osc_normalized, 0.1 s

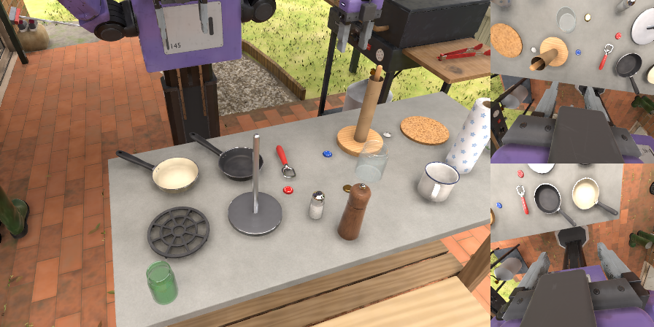R 353 -57 405, 0 0 -100, 0 -100 0, 94. L 476 364 357, 0 0 -100, -4 -100 0, 52. Camera 1236 -178 750, -70 22 -68, 31 95 -1

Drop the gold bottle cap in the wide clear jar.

[0.000, 0.000, 0.000, 0.000, 0.000, 0.000, -1.00, 0.125, -0.029, -0.072, 0.000, 0.002, -0.030, -0.11]
